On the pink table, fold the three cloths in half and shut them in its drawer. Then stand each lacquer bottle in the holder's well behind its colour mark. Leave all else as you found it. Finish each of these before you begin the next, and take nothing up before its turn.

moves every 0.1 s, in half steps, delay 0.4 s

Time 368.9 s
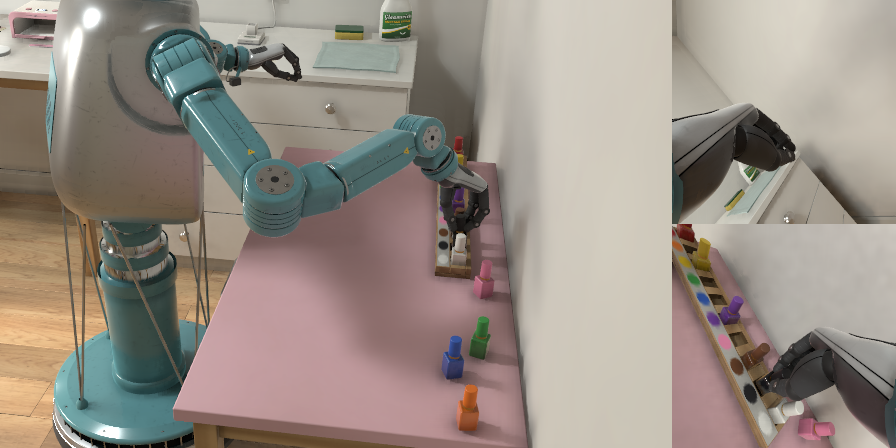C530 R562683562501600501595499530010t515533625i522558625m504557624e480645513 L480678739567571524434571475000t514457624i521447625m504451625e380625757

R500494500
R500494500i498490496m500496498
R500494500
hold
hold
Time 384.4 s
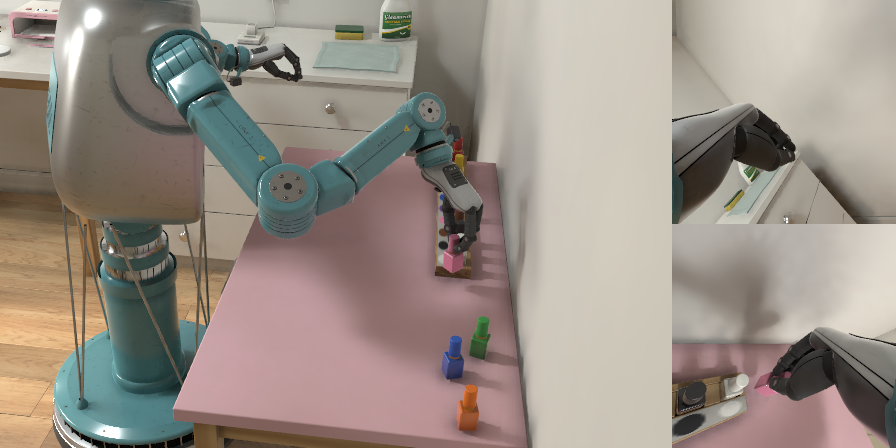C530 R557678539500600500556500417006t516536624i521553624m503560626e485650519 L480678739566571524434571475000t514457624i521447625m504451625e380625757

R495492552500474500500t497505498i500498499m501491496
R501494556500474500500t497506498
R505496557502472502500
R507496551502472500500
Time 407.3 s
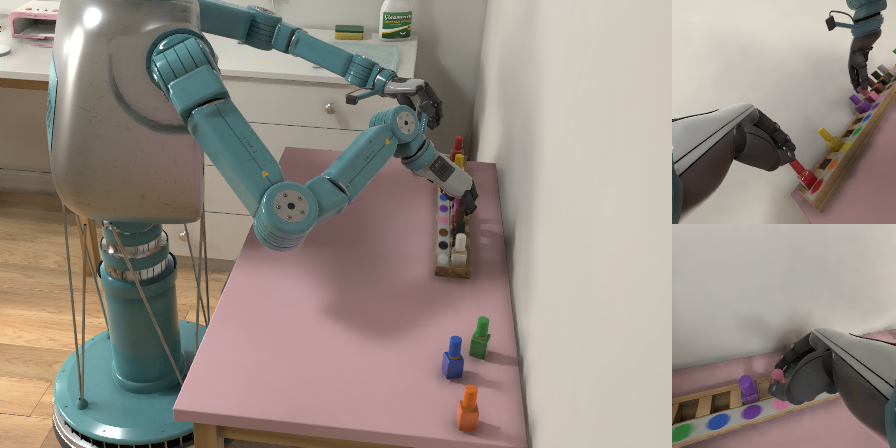C530 R565683586528581551573517434021t514528624i521564625m504564625e484661528 L560675663555571455446571545000t514457624i521447625m504451625e459642726

R494480453490484501500 L500500548
R493486445488484501500 L502498546500504500500
R491492441488484501500 L500500544500504502500
R493498441488484501500 L500502540500504502500
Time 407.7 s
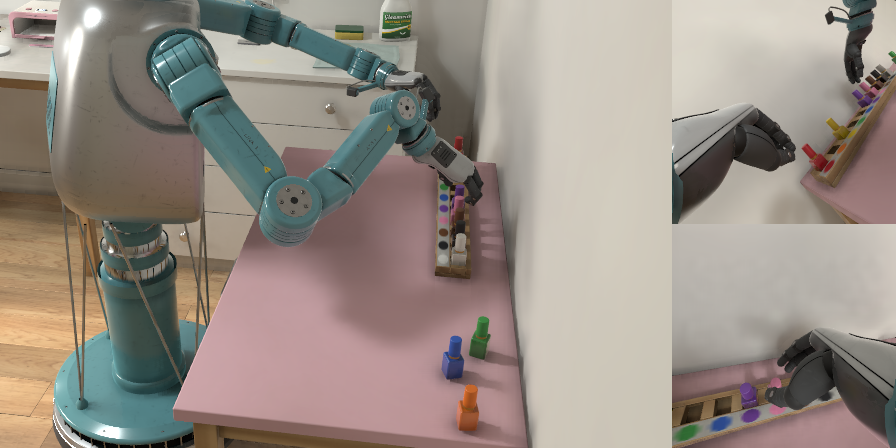C530 R564675584526583550575515435038t515520624i521573625m504574625e486658526 L560675674553571453447571547000t514457624i521447625m504451625e458640729

R491500439488484501500 L501500534500504500500
R492500437488484501500 L500500526
R490500433488482501500 L499500516
R490500431488482501500
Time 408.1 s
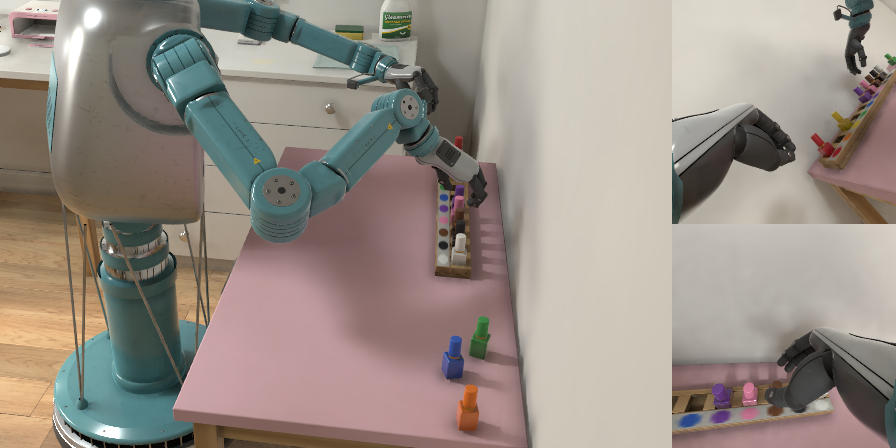C530 R563672573520587545582510444039t515520624i521573625m504574625e481650516 L560675684551571451449571549000t514457624i521447625m504451625e458638730

R490498431488482501500e464460473
R490498429488482501500e461512486
R491500423486482501500
R489500419486482501500
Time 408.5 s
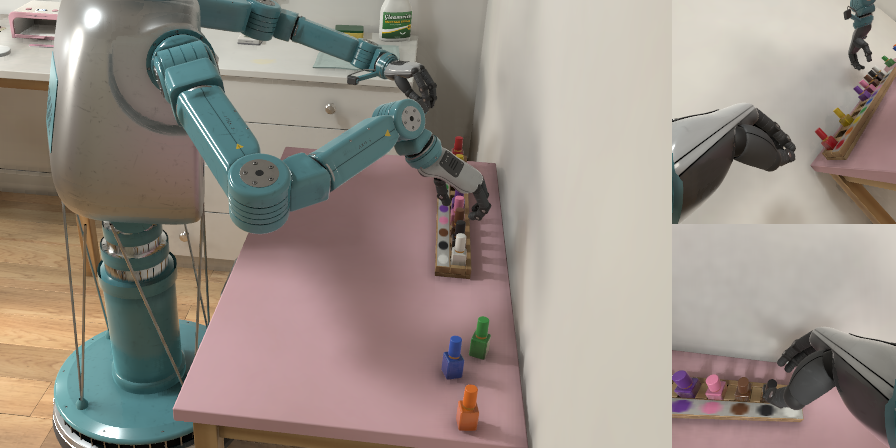C530 R561672559515591540588506454039t515520624i521573625m504574625e474638507 L559675690550571450450571550000t514457624i521447625m504451625e458638729

R489500421486480501500
R487502421486480501500
R489502421486482501500
R489500421486482501500
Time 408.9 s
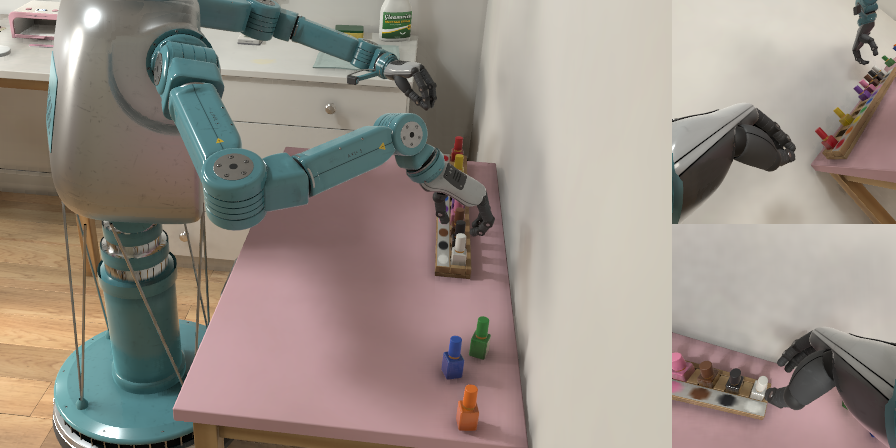C530 R559672543509594533594503466039t515520624i521573625m504574625e466637503 L559675690550571450450571550000t514457624i521447625m504451625e458638729

R489500423486482501500
R489502425484482501500
R491502427484482501500
R490500429486482501500
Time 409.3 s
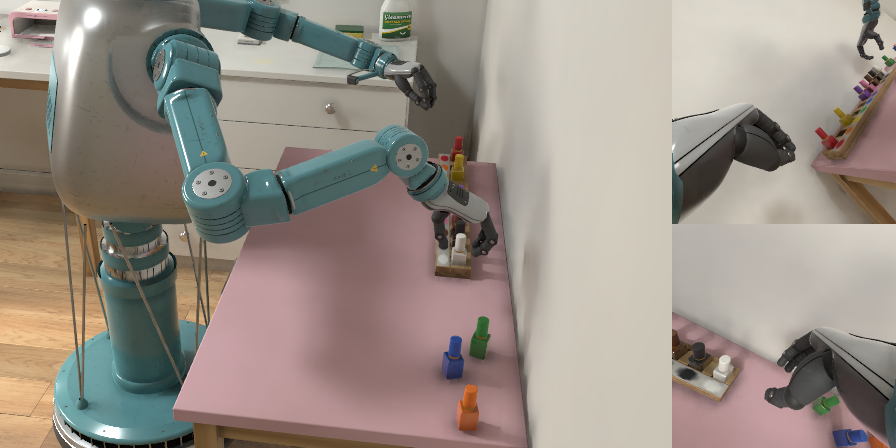C530 R556672526505597525598500479039t515520624i521573625m504574625e460642502 L559675690550571450450571550000t514457624i521447625m504451625e458638729

R490500431488482501500
R490502433488482501500
R492502437488484501500
R491502439488486501500
